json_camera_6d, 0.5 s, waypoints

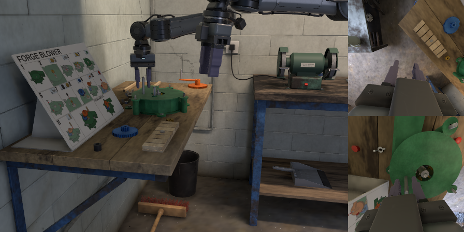R -122 -125 1349, 1 96 29, 99 -5 15, 32. L 93 -120 902, -11 96 24, -38 -26 88, 39. Base. Camera 1217, 0 -96 -29
{"right": {"position": [-0.122, -0.125, 1.349], "rotation": [-0.157, -0.287, 0.945, 0.988, -0.051, 0.149], "gripper": 0.032}, "left": {"position": [0.093, -0.120, 0.902], "rotation": [-0.917, -0.004, -0.399, -0.385, -0.263, 0.885], "gripper": 0.039}, "base": [0.000, 0.000, 0.000]}

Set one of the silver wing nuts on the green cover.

{"right": {"position": [-0.128, -0.179, 1.346], "rotation": [-0.157, -0.287, 0.945, 0.988, -0.053, 0.148], "gripper": 0.032}, "left": {"position": [0.093, -0.120, 0.902], "rotation": [-0.917, -0.011, -0.399, -0.382, -0.260, 0.887], "gripper": 0.039}, "base": [0.000, 0.001, 0.000]}
